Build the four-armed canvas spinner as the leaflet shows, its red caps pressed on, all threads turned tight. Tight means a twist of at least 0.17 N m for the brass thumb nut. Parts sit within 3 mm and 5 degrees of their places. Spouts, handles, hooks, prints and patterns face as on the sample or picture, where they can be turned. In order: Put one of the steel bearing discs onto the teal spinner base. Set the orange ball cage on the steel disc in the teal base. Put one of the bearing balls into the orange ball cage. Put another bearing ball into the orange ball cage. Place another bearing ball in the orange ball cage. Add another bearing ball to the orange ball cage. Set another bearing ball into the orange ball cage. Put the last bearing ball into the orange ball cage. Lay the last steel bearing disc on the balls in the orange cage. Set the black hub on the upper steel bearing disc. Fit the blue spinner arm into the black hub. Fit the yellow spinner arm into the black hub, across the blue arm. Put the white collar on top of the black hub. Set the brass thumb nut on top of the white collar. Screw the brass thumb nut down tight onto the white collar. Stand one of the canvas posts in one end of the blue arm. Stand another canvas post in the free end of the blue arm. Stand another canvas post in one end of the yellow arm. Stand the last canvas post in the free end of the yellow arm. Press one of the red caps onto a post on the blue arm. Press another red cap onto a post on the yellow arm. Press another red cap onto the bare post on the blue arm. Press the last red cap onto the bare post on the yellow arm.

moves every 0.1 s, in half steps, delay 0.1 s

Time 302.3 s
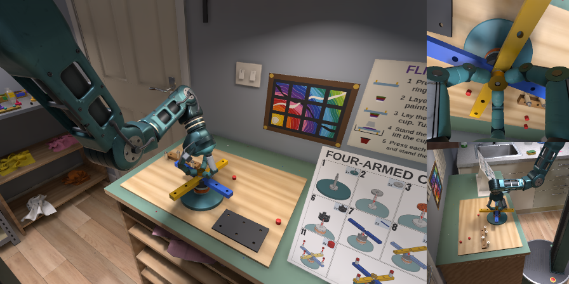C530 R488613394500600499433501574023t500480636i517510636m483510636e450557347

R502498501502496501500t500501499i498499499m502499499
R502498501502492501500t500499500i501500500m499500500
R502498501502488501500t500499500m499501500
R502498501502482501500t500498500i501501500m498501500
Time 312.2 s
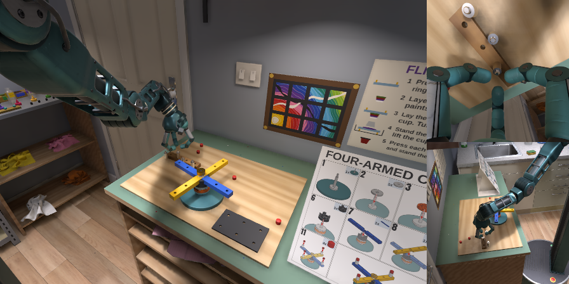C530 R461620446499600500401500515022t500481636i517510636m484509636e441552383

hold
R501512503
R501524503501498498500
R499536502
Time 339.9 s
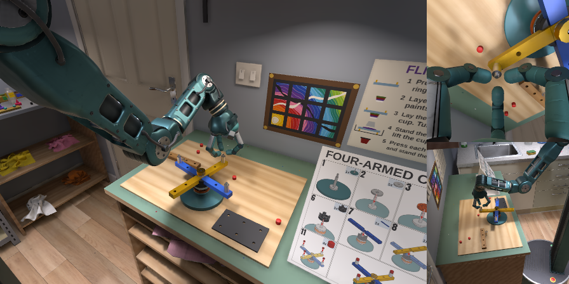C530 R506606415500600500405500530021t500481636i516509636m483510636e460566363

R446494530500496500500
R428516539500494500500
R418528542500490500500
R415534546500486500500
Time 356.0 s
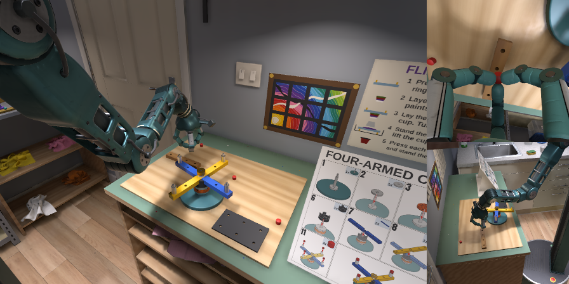C530 R475616438500600501427501432010t500488636i512507636m488507636e448572363

R474442413497530501500
R477452418497528501500
R479468432497524501500
R485486451498518499500
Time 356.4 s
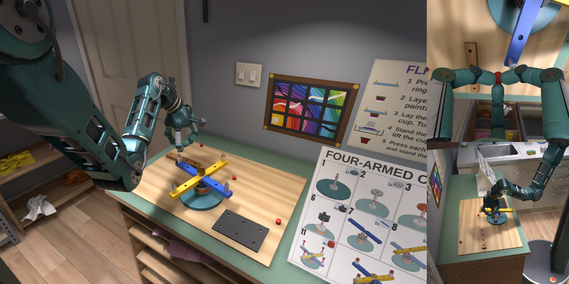C530 R470603418500600501412500452010t500488636i512507636m488507636e444578353

R491498470498512499500
hold
R501500498
hold
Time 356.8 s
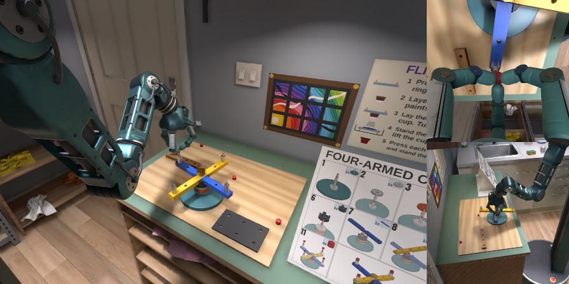C530 R468602412500600500409500458010t500488636i512507636m488507636e443579349

hold
R503504503t500513490i480489482m520490482
R506510506t500517486i476486475m524487475
R504514506t500518485i475486474m525486474
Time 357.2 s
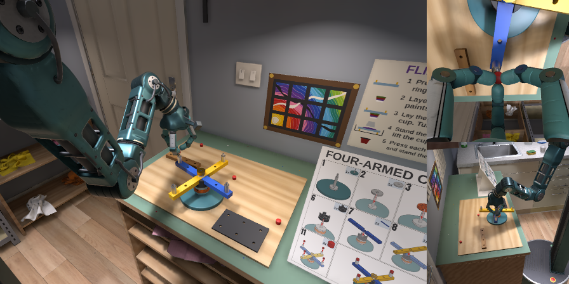C530 R468603413500600500409500458010t500488636i512507636m488507636e443579350

R501518503m525486474
R496518499496500499500m525486474
R491514495495500496500m525486474
R489512494496500494500m525486474
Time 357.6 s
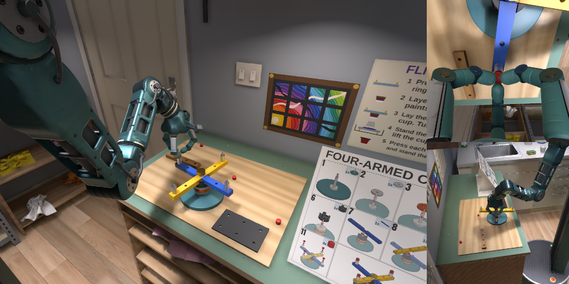C530 R468606413501600498409500458010t500488636i512507636m488507636e443580349

R489514494494500494500
R491518495494500494500
R493522496
R496530494
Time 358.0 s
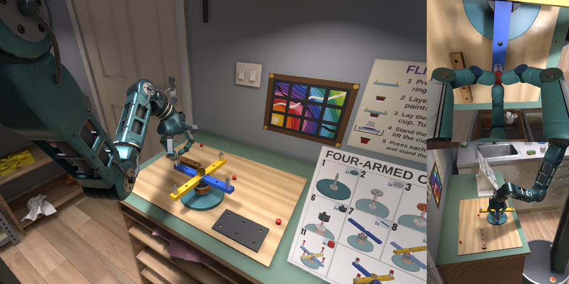C530 R467607412506600496409504458010t500488636i512507636m488507636e441580349

R497538497
R497544497t500519484i475486475m524486477
R499536497496500501500
R499534496
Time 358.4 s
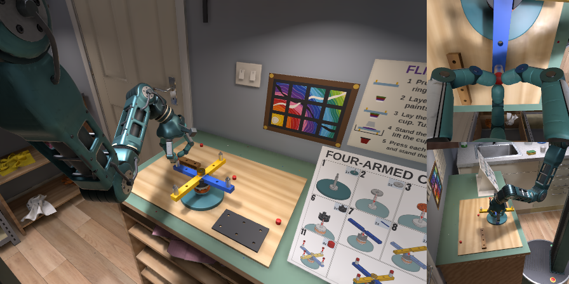C530 R466610412506600496409504458010t500488635i513507635m488507635e441580347

R502532494
R502524494t500518487i475485477
R499514496
R501504496
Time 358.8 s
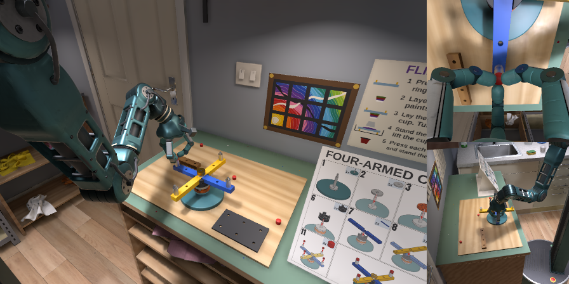C530 R466610412506600496409504458010t500488634i512507635m488507635e441580348

R501494496499500504500
R502492494501500504500
R504492495503500503500
R503492497505500504500
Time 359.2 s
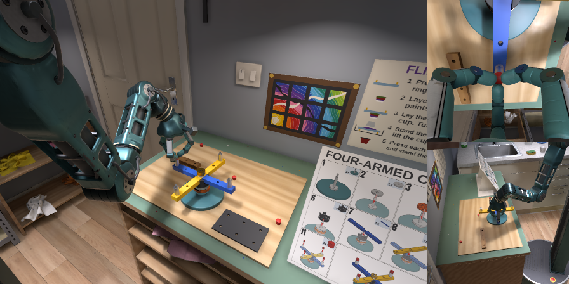C530 R466608412504600495409502458010t500488636i512507636m488507636e441580348

R503492499504500506500
R503494499504500506500t500518484i475485475m525486475
R503494499
R501496498501500503500
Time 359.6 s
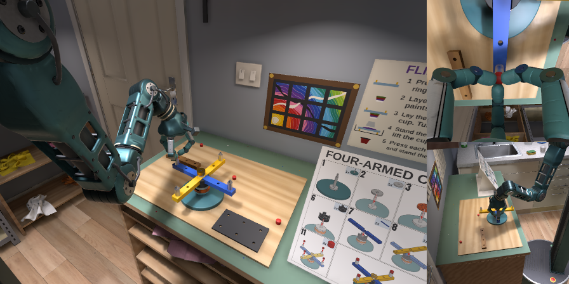C530 R467607411500600499409500458009t500488636i512507636m489507636e442580347

hold
hold
Rt500514489i480488483m520489482
Rt500505496i492495495m508496495
Rt500499500i500500501m500500501
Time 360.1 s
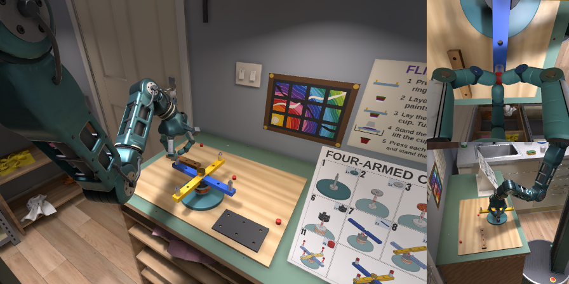C530 R467606411500600500409499458009t500488636i512507636m489507636e442580347

Rt500499500i501501500m499501500
Rt500498500i502501500m498501500
Rt500497500i503502500m497502500
Rt500494500i504502500m496503500
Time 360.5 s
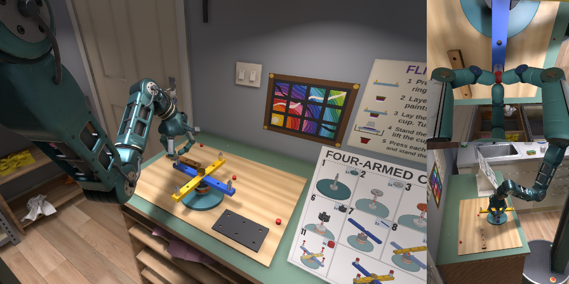C530 R467606411500600499409499458010t500488636i512507637m488507637e442580347

hold
hold
hold
hold
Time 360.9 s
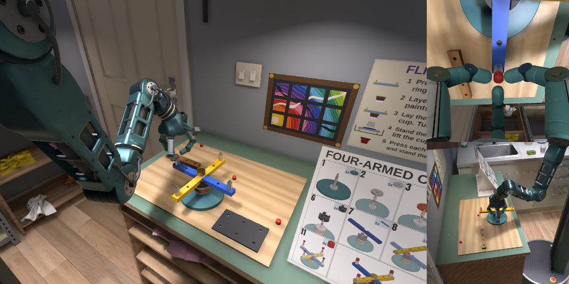C530 R467606411500600499409499458021t500481636i516509637m484509637e442580347

hold
R500490500
R503480497500502500500
R518480489500508500500
R537488479500516500500
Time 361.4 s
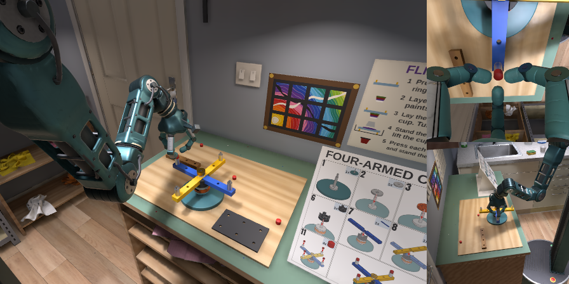C530 R467604411500600500409500459021t500481636i516509637m484509637e442580348

R556496466500524500500
R570502456500530500500
R578504450500534500500
R582504449501536498500
